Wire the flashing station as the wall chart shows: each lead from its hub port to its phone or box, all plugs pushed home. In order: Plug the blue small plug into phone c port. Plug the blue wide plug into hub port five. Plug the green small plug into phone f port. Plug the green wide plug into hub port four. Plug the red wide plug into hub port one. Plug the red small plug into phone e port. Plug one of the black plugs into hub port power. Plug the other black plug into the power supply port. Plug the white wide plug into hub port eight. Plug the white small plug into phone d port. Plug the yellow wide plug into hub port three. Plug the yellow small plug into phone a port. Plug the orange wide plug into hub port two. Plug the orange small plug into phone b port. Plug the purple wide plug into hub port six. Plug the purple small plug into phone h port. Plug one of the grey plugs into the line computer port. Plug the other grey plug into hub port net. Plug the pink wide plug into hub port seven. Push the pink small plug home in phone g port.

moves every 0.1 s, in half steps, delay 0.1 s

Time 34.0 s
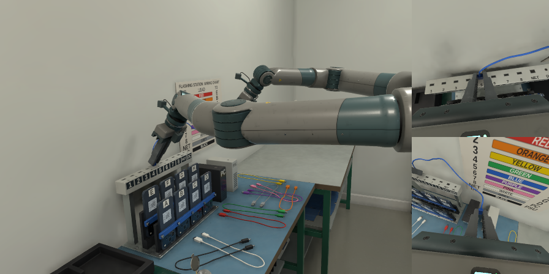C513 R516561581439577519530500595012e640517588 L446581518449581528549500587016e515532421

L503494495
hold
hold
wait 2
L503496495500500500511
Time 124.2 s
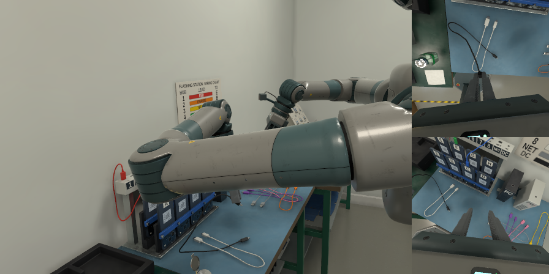C513 R541581527451587508517500599046e650528558 L516595461513599498533497594010e477542384

R494502489500498502500 L463384484537580553500e479400441
R483510470501490506500 L470378487539572544500e480424424
R468522448500480510500 L478370491536562535500e484432424
R447538419500466514500 L487358494526542522500
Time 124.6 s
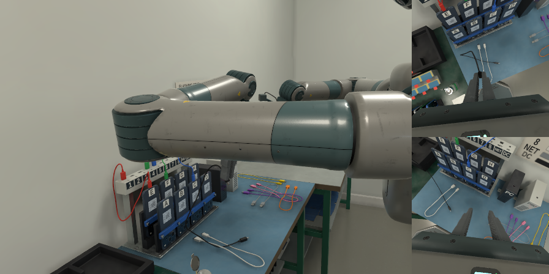C513 R540582526450586508515500599046e649528559 L509575458483596521574498567010e473522375

R431550395501456518500 L493346497516526514500
R422558379499450522500 L498338498
R421560373497450523500e421550500 L500334498
R424558374495450523500 L501338496
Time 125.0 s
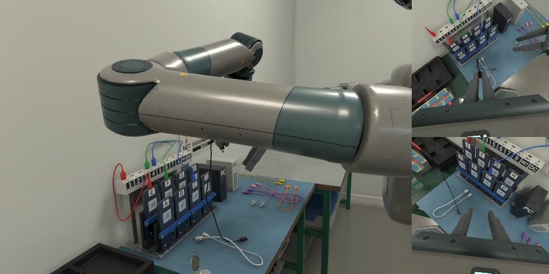C513 R527592507440580492488500599046e636537559 L507546458479591536586500551010e474503367

R431554381493454521500 L501350496
R445542405495462517500 L503382495
R461528431496474513500 L502416498
R480514463497486509500 L502452498
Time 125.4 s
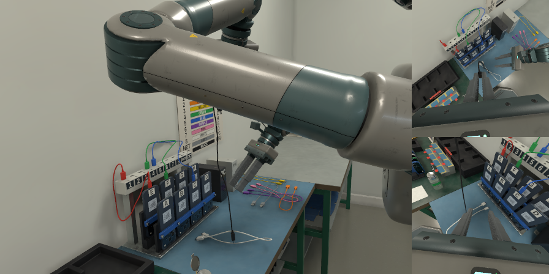C513 R517600490436573475465501594046e627543558 L507524458479591536586500550010e477492367

R493506483499494504500
hold
R499498496
hold
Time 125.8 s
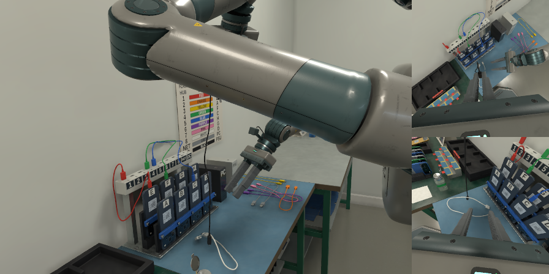C513 R514602486436571471459500591046e624546557 L508518458479591536586500551010e479489368

hold
hold
hold
L501500496
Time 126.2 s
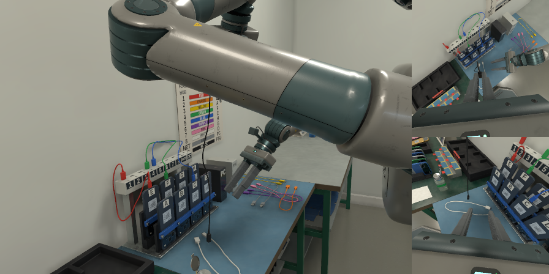C513 R514602486436571470459500591046e624546557 L507518458479591536586500551010e479489368

hold
hold
hold
hold
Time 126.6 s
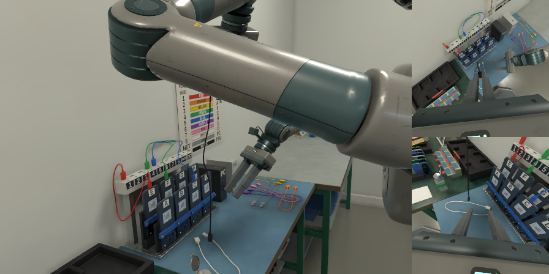C513 R514602485436571470459500591046e624546557 L507518458479591536586500551010e479489368

hold
hold
hold
hold
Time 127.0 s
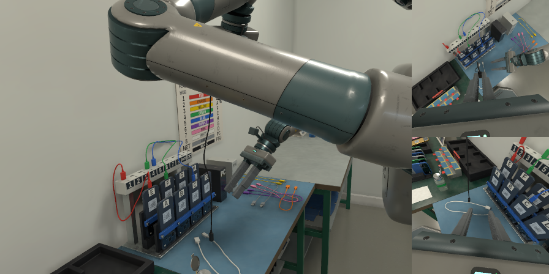C513 R514602486436571470459500591046e624546557 L507518458479591536586500551010e479489368

hold
hold
hold
hold
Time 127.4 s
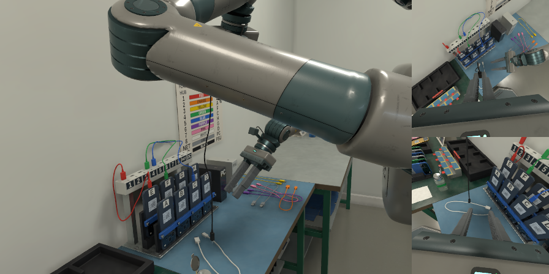C513 R514602486436571471459500591046e624546557 L507518458479591536586500551010e479489368

hold
hold
hold
hold
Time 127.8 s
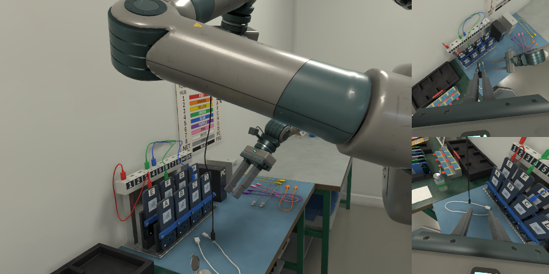C513 R514602486436571471459500591046e624546557 L507518458479591536586500551010e479489368

hold
hold
hold
hold
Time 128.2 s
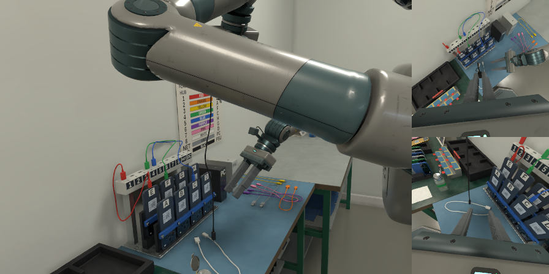C513 R514602486436571471459500591046e624546557 L507518458479591536586500551010e479489368

hold
hold
hold
hold
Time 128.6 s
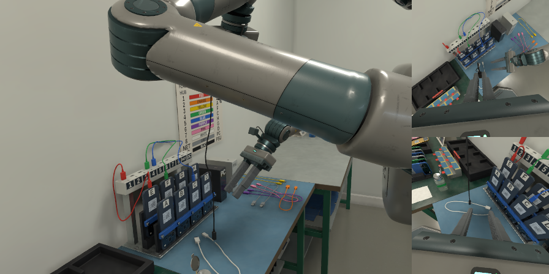C513 R514602486436571470459500591046e624546557 L507518458479591536586500551010e479489368

hold
hold
hold
hold
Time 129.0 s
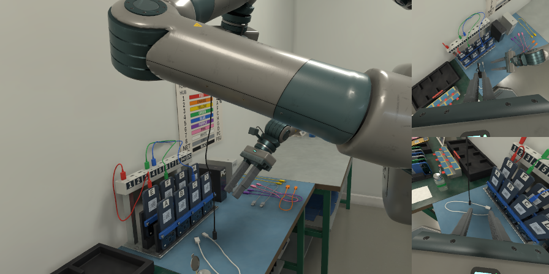C513 R514602486436571470459500591046e624546557 L507518458479591536586500551010e479489368

hold
hold
hold
hold
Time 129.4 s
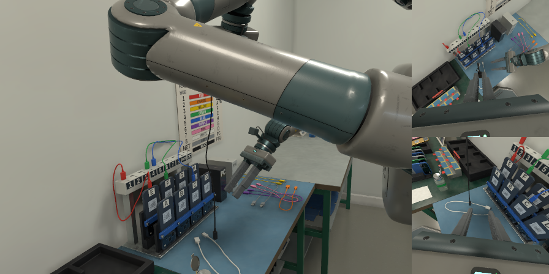C513 R514602486436571470459500591046e624546557 L507518458479591536586500551010e479489368

hold
hold
hold
R498506490502498498500
R495518483503496495500
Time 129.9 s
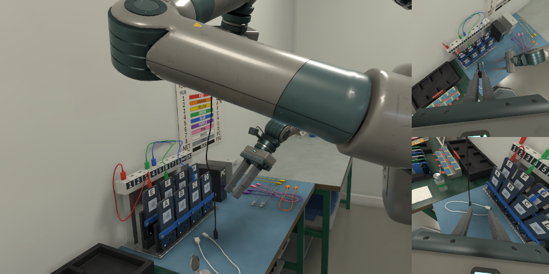C513 R514602485436571471459500591046e624546557 L508518458479591536586500551010e479489368

R489540469505492493500
R484558460506490489500
R480574450508486487500
R478580447508484485500
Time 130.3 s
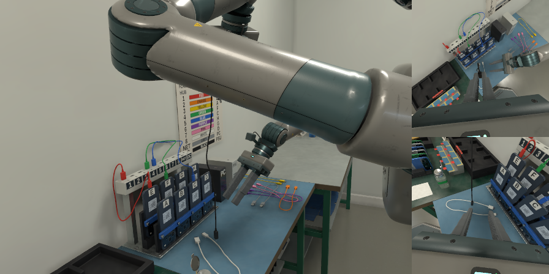C513 R512608482440574470455500589046e618548556 L508518458479591536586500551010e479489368

R476576447508486485500e410526469
R474566449508488487500e414520469
R471550456505492491500
R468536463501494494500
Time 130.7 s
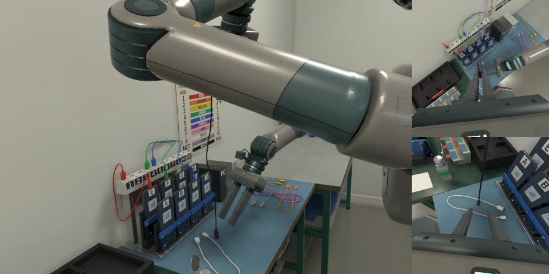C513 R507623472450581468447500585046e600554550 L507518458479591536586500551010e479489368

R467522471
R468512477498500498500 L502498498
R475506482498500498500
R484504486
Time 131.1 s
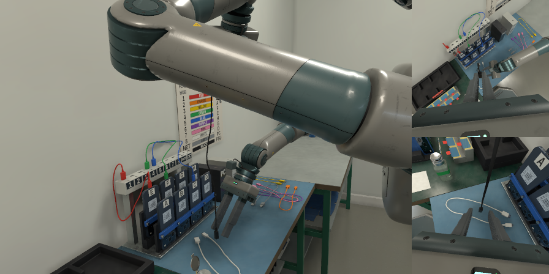C513 R502627467453582467445502584046e594555547 L507518457479591536586500551010e479489368

R491500491
hold
R500498498
hold
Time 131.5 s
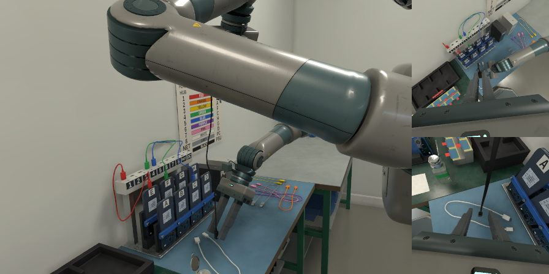C513 R499628466453582466445503584046e592556546 L507518457479591536586500551010e478489368

hold
R504498499
R504498501502498500460
R504500501502498498460
R502498500502498498460
hold
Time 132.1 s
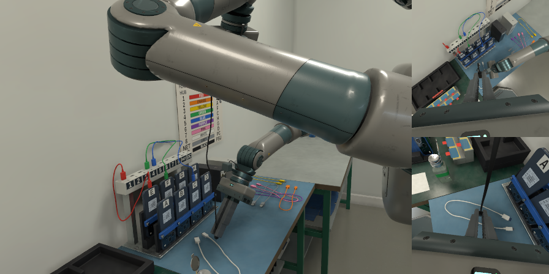C513 R500628466454582467445503583010e592556546 L507518457479591536586500551010e478489368

R502498498500500500500
hold
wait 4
R505490505500500502500 L480496499
R510476513 L454492503
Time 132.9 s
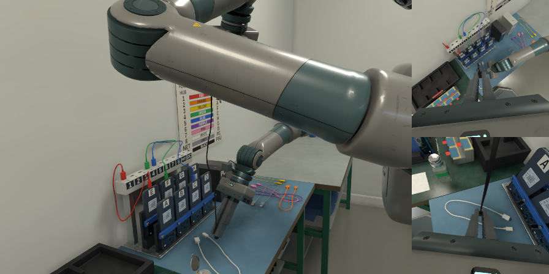C513 R500628466454582466445503583010e592555546 L507518457479591536586500551010e478489368

R519456529501502504500 L414490507502498500500
R527438546501506506500 L388488509502496502500
R537424567503516504500 L390490507502490502500
R544414586503526504500 L410496504505482503500
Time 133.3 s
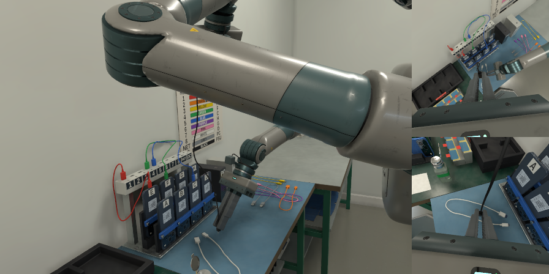C513 R503620472451581468447501585010e600550551 L492517459479591536586499552010e476492364

R550412601500534502500 L441500501505476505500
R554410611500542502500 L463504498507472507500
R556412615500546500500e597444527 L475506496507472507500
R557412617500546500500 L479510495507470507500
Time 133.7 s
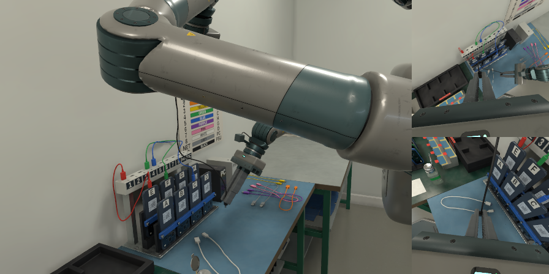C513 R510607488445581478462500593010e613544556 L482517460473589536579499561010e476493363

R553412619500546498500 L479516497505472505500
R549410620500548498500 L482526499505474505500
R541406621502548500500 L485546504505478507500
R533404620502548500500 L487568510507484509500
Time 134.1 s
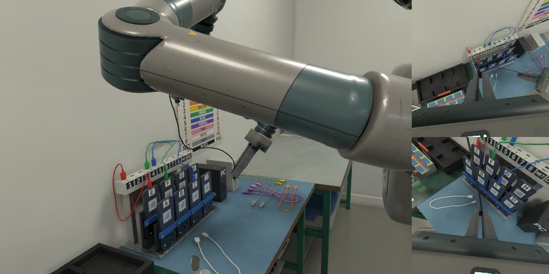C513 R520592509441581494490501599010e631534559 L478520459464587533567500574010e476493363

R525402622502548500500 L491584518507488509500
R519402623500546500500 L493596519507490507500
R518404617500546500500 L493596519507492507500
R517412609500542500500e512464498 L495590519505492507500
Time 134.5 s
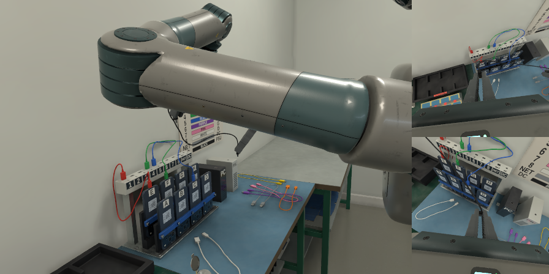C513 R524575530442581511518500598010e640528559 L476533462456584533560500580010e474500365

R515428583502534500500 L496570515505494505500
R511450557502524500500 L499548508
R507472529 L498526502502498502500
hold
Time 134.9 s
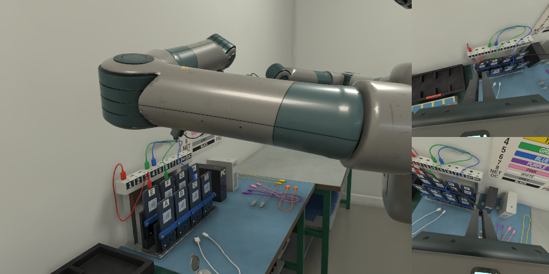C513 R527563547445581522539501592010e643522559 L475547466452581534557500582010e473508367

hold
hold
hold
B500497500
